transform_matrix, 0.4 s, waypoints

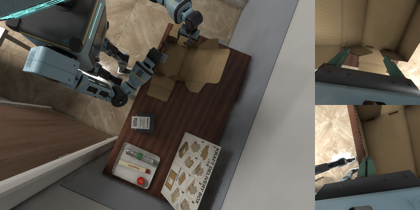R 406 73 64, 4 40 -92, 99 -10 0, 3. L 548 204 95, 1 -4 -100, -99 12 -1, 101. Base. Camera 504 -337 1127, -2 9 -100, 96 28 0
right matrix: 0.095 0.995 0.039 0.406 0.910 -0.102 0.401 0.073 0.403 -0.003 -0.915 0.064; gripper: 0.003
left matrix: -0.125 -0.992 0.006 0.548 -0.991 0.125 -0.043 0.204 0.042 -0.011 -0.999 0.095; gripper: 0.101
base: 0.000 0.000 0.000

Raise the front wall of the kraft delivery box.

right matrix: 0.115 0.992 0.047 0.407 0.910 -0.125 0.395 0.073 0.398 -0.003 -0.917 0.058; gripper: 0.001
left matrix: -0.127 -0.991 -0.035 0.529 -0.991 0.128 -0.040 0.207 0.044 0.030 -0.999 0.090; gripper: 0.100
